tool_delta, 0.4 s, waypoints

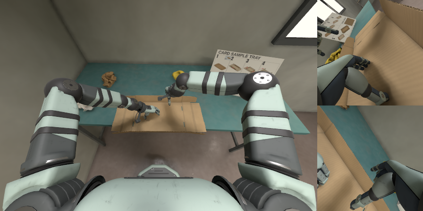R 60 541 441, 0 100 0, -16 0 99, 60, tips 13 -10 103, 13 87 104, 5 37 62, -9 34 55. L -47 654 369, 2 100 1, -94 3 -34, 81, tips 14 7 102, 18 -89 104, 3 -90 105, -11 -90 102. Base. Head 0 55. Camera 1467, 0 82 57, 100 0 0

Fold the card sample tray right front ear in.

R500503502500500500501t500500500i500501500m500500500r500500500 L498499502500500500499t500501501i500500501m498500501
